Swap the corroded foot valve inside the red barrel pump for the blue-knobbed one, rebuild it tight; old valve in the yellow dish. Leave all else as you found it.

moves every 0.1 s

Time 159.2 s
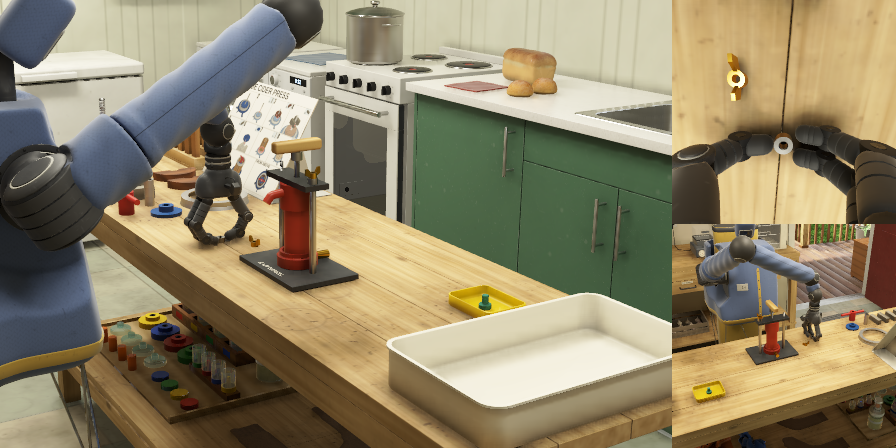C516 R429678843500600500416500445022t500477658i515522660m485521660e475541758

Ri500496500
Rt500503500i500495500m500496500
Rt500503501i500496501m500496501
Rt500503501i500496501m500496501
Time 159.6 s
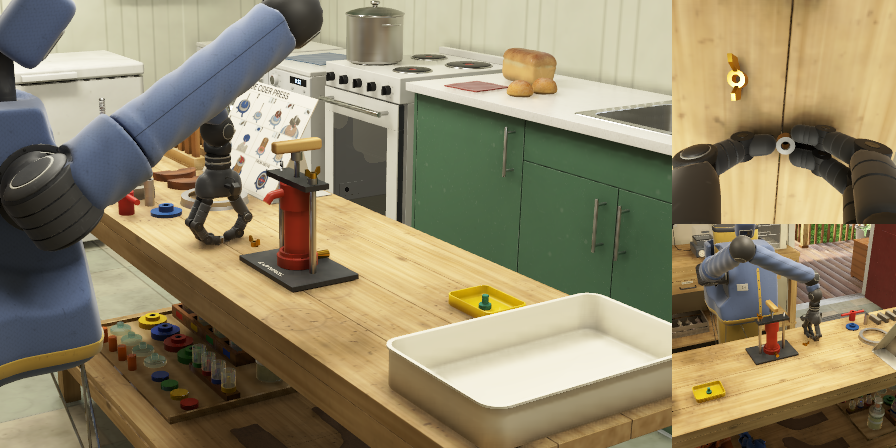C516 R429678843500600500416500445015t500480658i515517660m485517660e475541758

Rt500504500i500495500m500496500
Rt500499500i500495500m500500499
Rt500500499i500499500m500499500
Rt500502499i500499499m500498499
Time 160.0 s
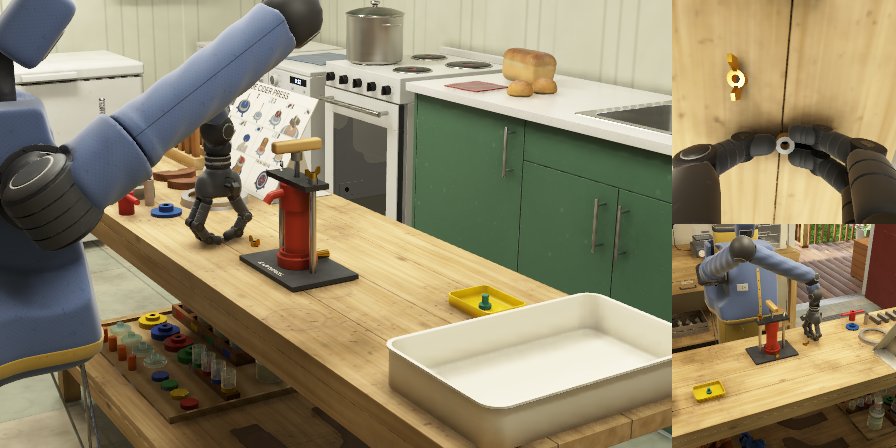C516 R429678843500600500416500445013t500480658i515514660m485516660e475541758

Rt500504499i500498499m500497499
Rm500497499
hold
Ri500497499m500496499
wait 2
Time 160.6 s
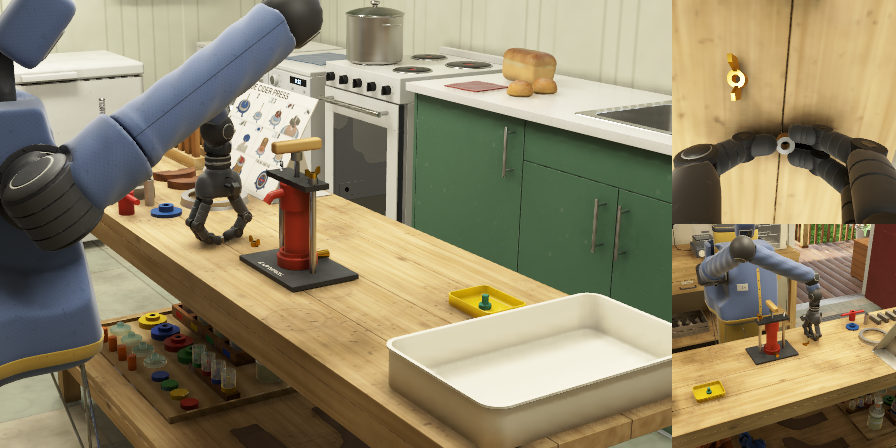C516 R429678843500600500416500445011t500481658i515514660m485515660e475541758

R500488500
R500474499e496484490
R503458496e494474482
R506447493e494470474
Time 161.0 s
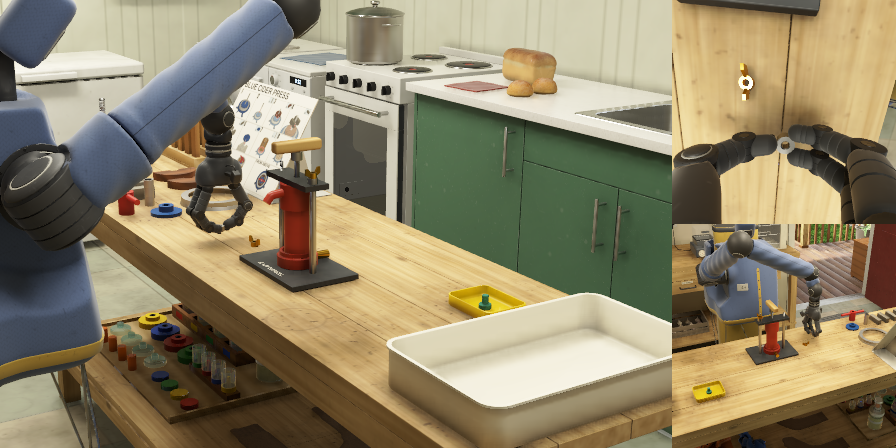C516 R430669842500600500416500445011t500481658i515514660m485515660e473534753

R513443488500501500500e497469467
R518444482e498470462
R523447477e500473458
R527451474e501476456
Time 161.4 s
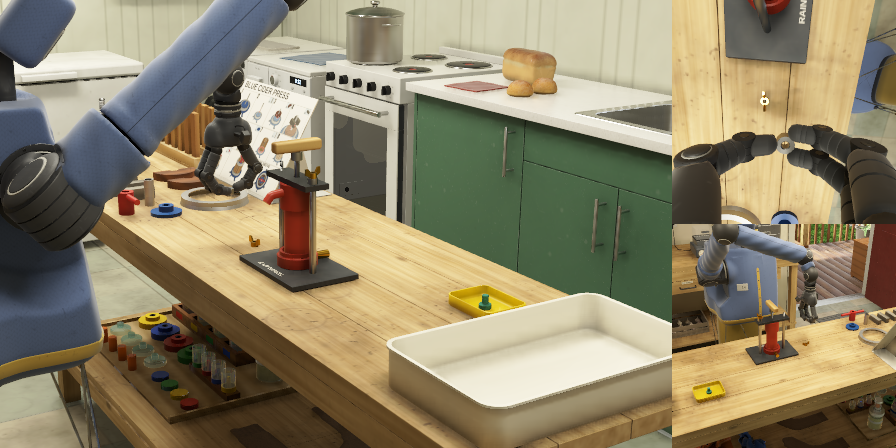C516 R437645835500600501416500446011t500481658i515514660m485515660e472521736

R530455470e501478455
R532459468e501481454
R535464465e501484454
R536467464e501486455
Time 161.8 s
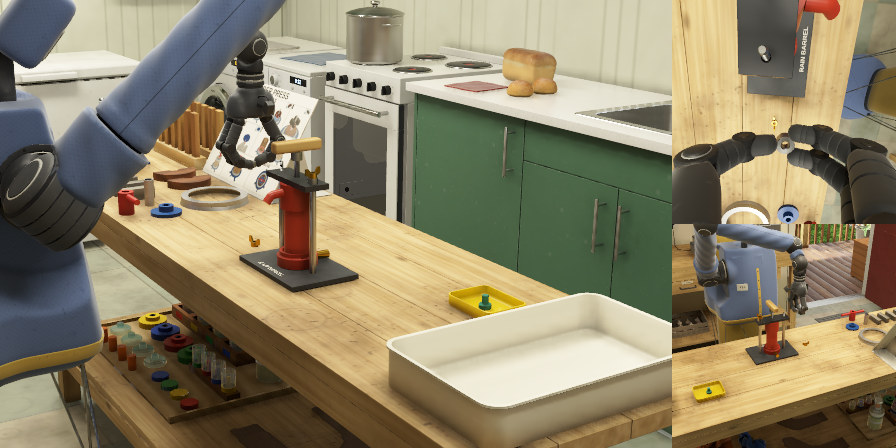C516 R452627821500600501416500446011t500481658i515514660m485515660e473512715

R535473465499500500500e501490459
R532480468e501494465
R522491478e502498477
R513499488
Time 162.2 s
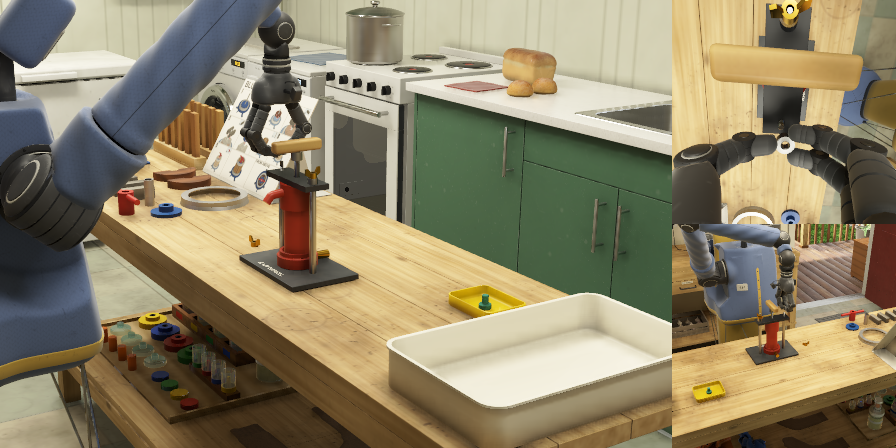C516 R466619808499600501416500446011t500481658i515514660m485515660e474509698

R505502496
R500500499
hold
hold
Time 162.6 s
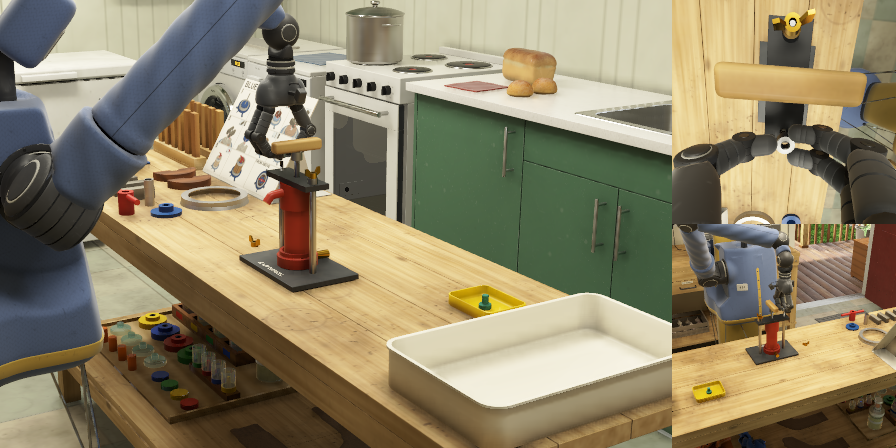C516 R467619806500600500416500446011t500481658i515514660m485515660e474509697

hold
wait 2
R498499501
hold
hold
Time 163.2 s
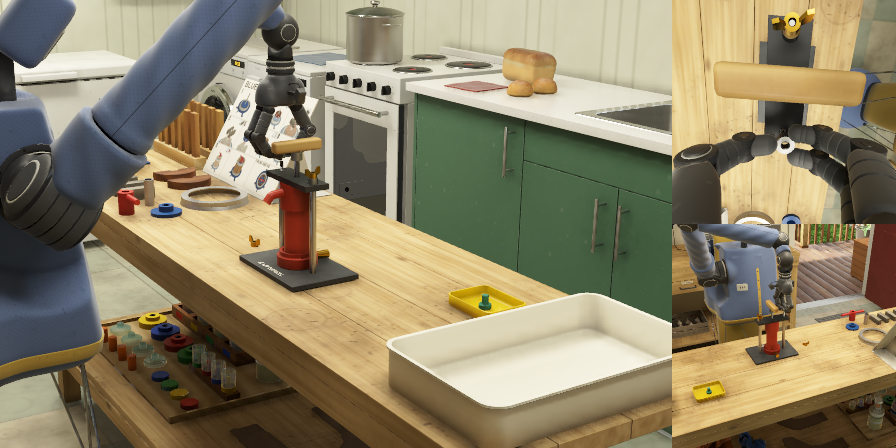C516 R467619807500600500416500446011t500481658i515514660m485515660e474509698

hold
R499503501
R500508502
R500511502
R499511501
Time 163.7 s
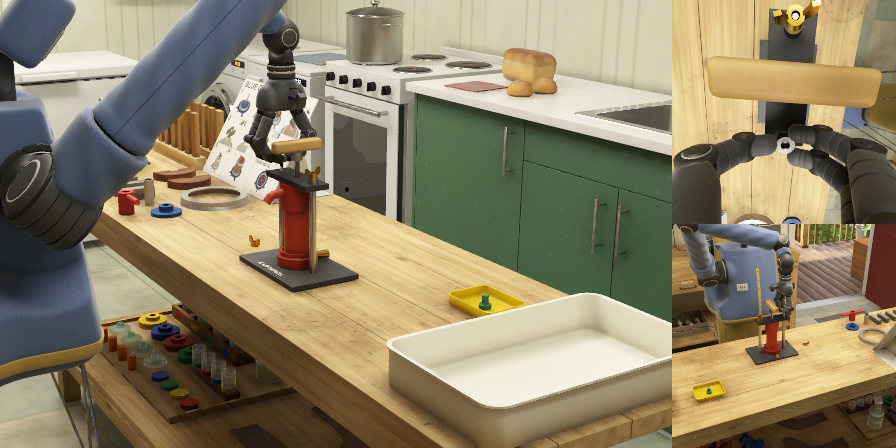C516 R468623807500600500416500446011t500481658i515514660m485515660e476511699

R498511500
R498510500
R498505500
hold
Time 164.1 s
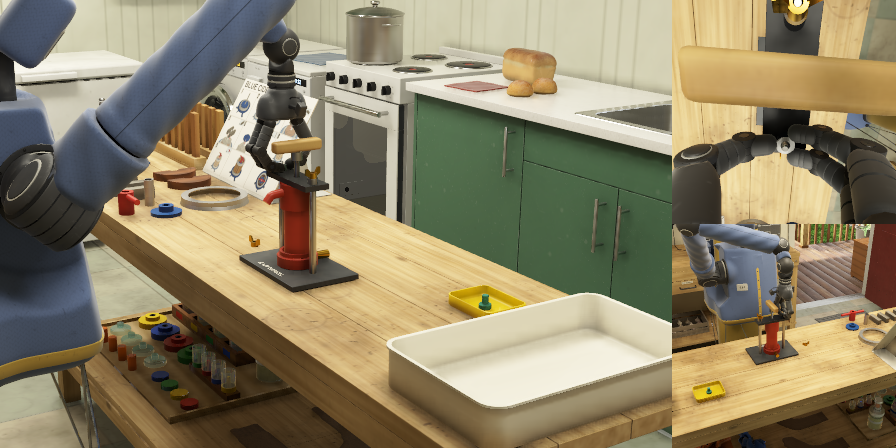C516 R468627807500600500416500446011t500481658i515514660m485514660e478513700

hold
Rt500502499i500498499m500498499
Rt500501500i500499500m500499500
Rt500499500i500501500m500501500
Rt500498500i500502500m500502500
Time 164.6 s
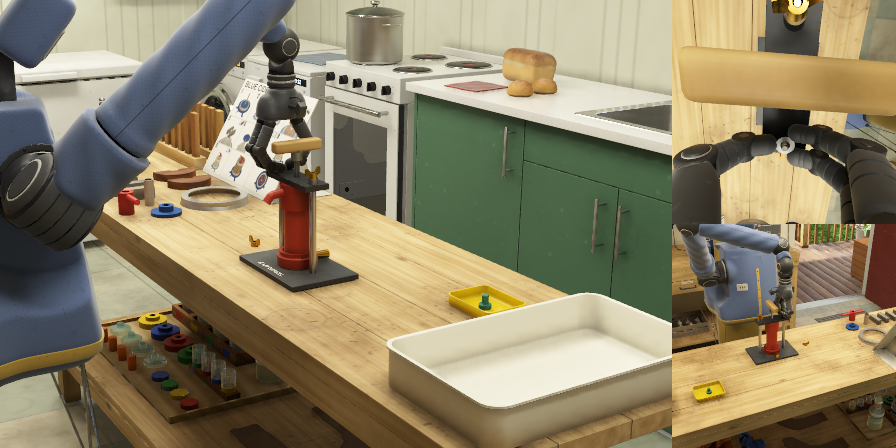C516 R468627807500600500416500446012t500480659i515514660m485515660e478513699

Rt500496500i500504500m500504500
R499497501t500495500i500505500m500505500
R499488501t500490502i500512500m500511500
R498479501t500494500i500509500m500509500e491491497
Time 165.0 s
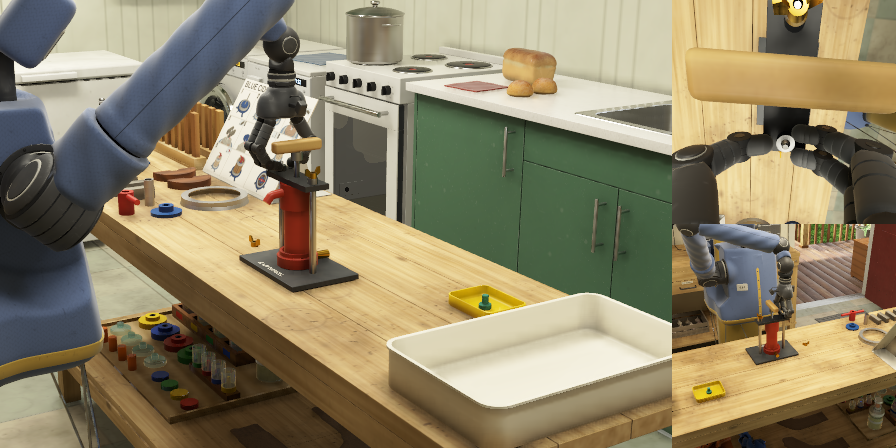C516 R468625807500600500416500446023t500474659i515520660m485520660e477512699

R494476506t500498500m500506500e488489502
R490480514e489492511
R483494527e493498526
R477510536e497505538
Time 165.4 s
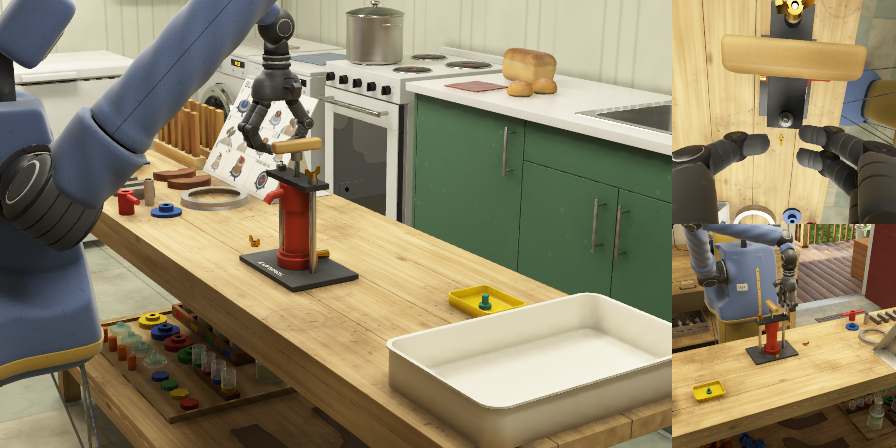C516 R464618813500600500416500446031t500472659i515526660m485526660e472508704

R476526538
R478537535
R481545530
R483550525e511527537
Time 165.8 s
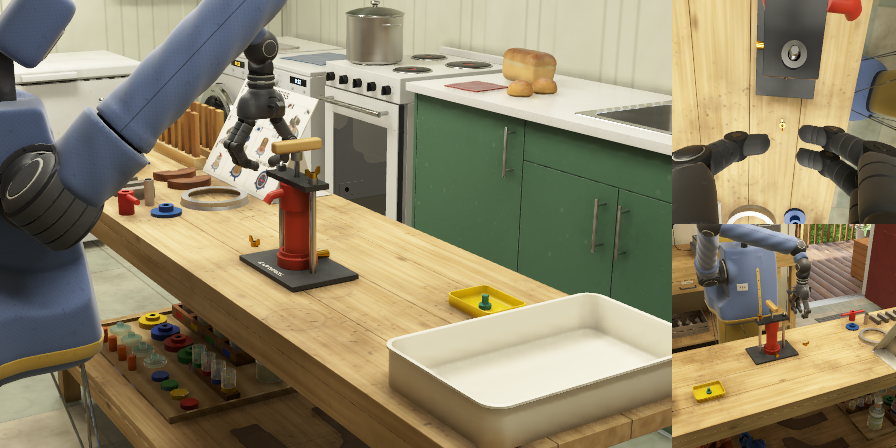C516 R454633828500600499416499446031t500472659i515526660m485526660e474516723

R486553519e512528532
R489555515e514531529
R493555510
R495552506
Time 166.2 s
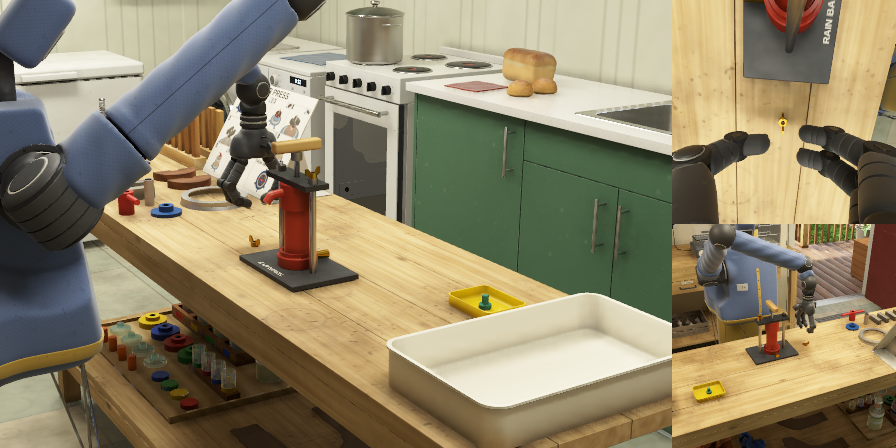C516 R450657835500600499416499446031t500472659i515526660m485526660e478528737

R497540502
R498526501
R499512500
hold
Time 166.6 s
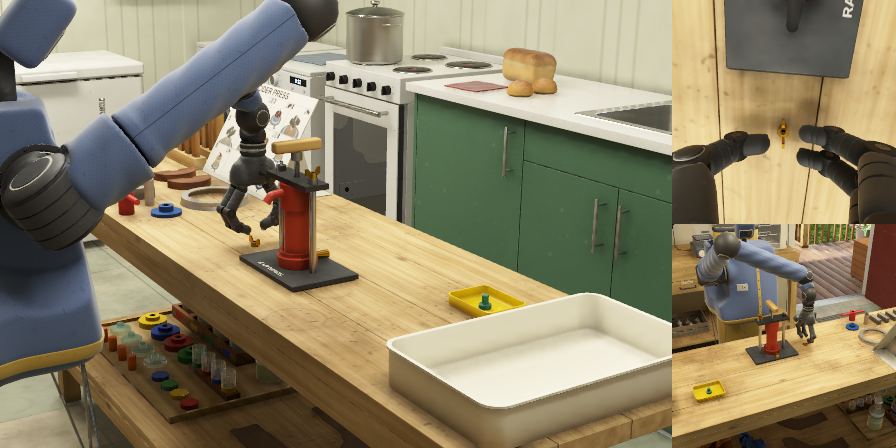C516 R449670836499600500416499446031t500472659i515526660m485526660e482536742

R499499500
hold
R499500500
R499508501500496499500e499502505
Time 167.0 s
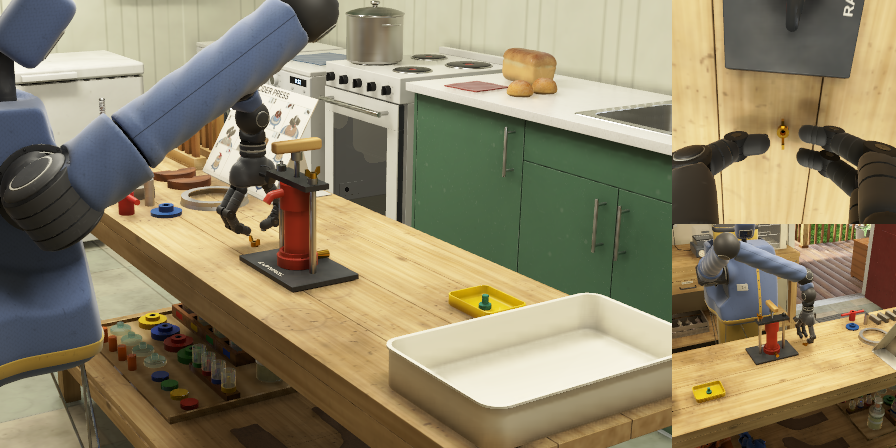C516 R449670836500600500416500445031t500472659i515526660m485526660e482536741

R499516501500492499500e500506508
R499519501500494500500e503511508
R499519500
R499512500
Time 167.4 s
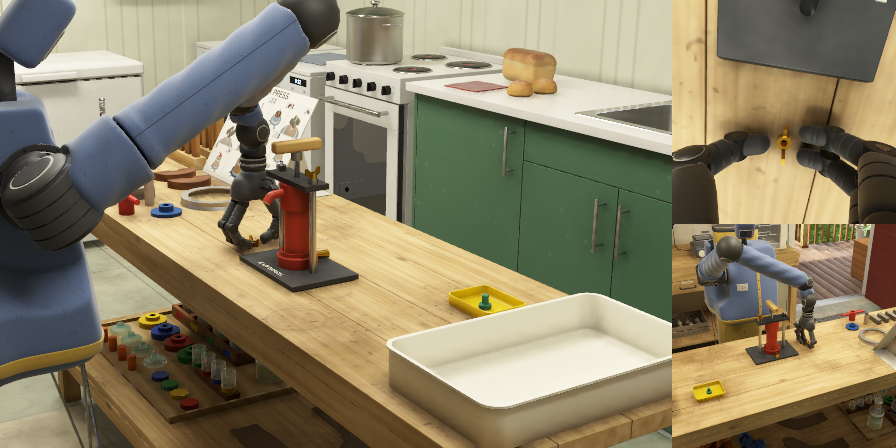C516 R450678836500600500420500440031t500472658i515526660m485526660e483540745

hold
hold
Rt500505500i500496500m500496500
Ri500495500m500495500
R499499500t500505500
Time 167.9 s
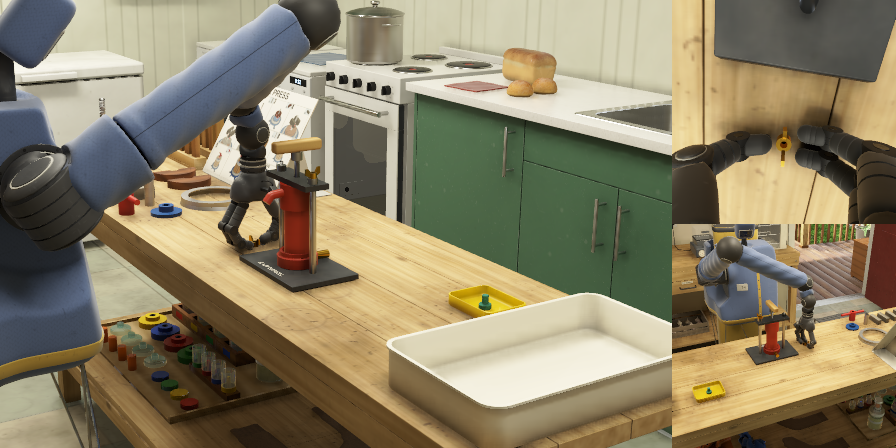C516 R450678836500600500420500440025t500476658i515523660m485523660e483540745

R499499500i500495500m500496500
Rt500502500i500495500m500496500
Rt500502500m500496500
Rt500503500i500495500m500496500
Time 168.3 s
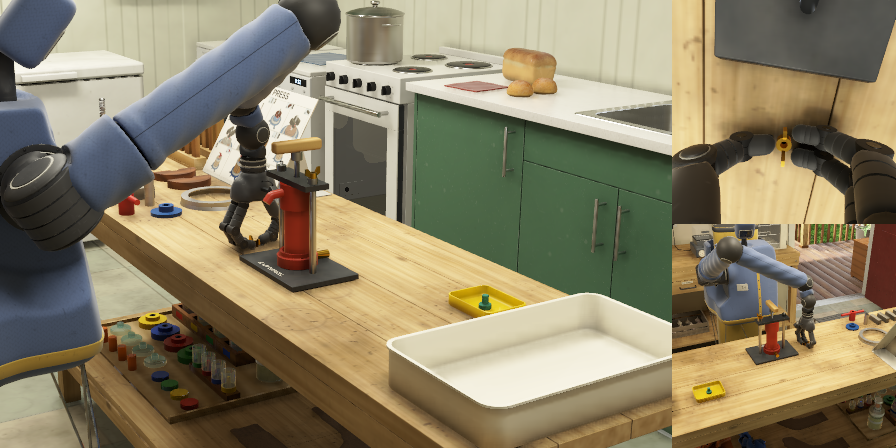C516 R450678836500600500420500440017t500479658i515518660m485519660e483540745

Rt500504500i500495500m500496500
Rm500496500
Rt500504500i500495500m500496500
Rt500504500i500495500m500496500
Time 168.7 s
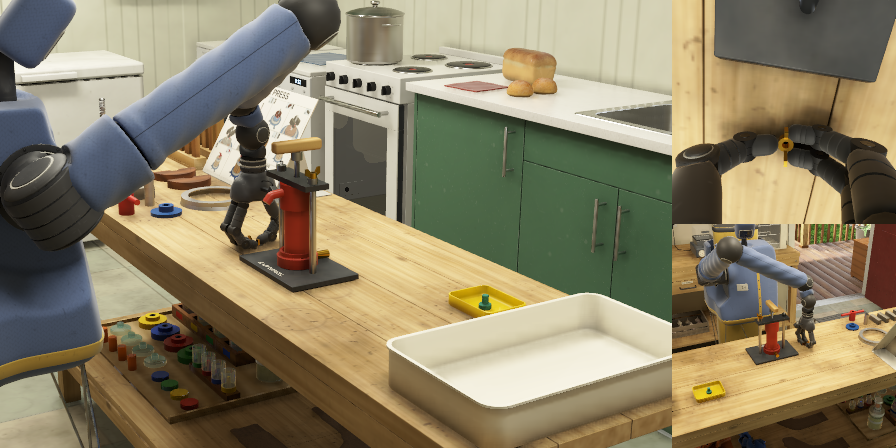C516 R450678836500600500420500440009t500482658i515513660m485514660e483540745

Rt500499500i500500501m500500501
Rt500501499i500499499m500499499
Rt500503498i500498498m500497498
Rt500506496i500496497m500496497
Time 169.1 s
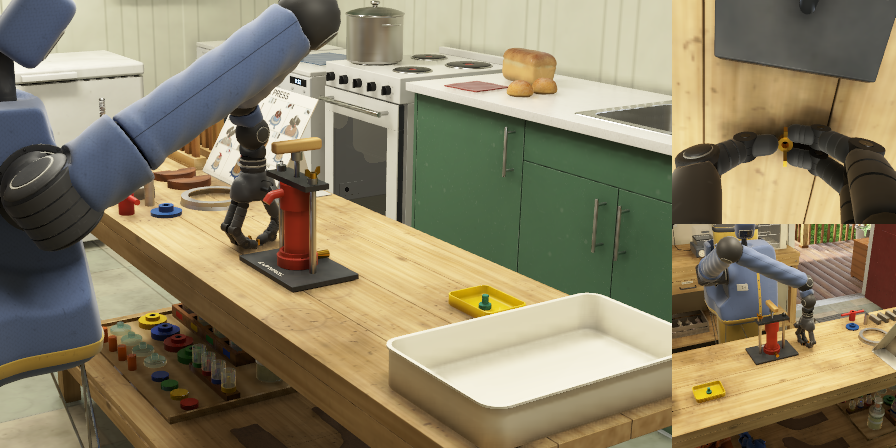C516 R450678836500600500420500440008t500482658i515512660m485514660e483540745

Rt500505497
Rt500506497i500495498m500495498
Rt500505498
hold
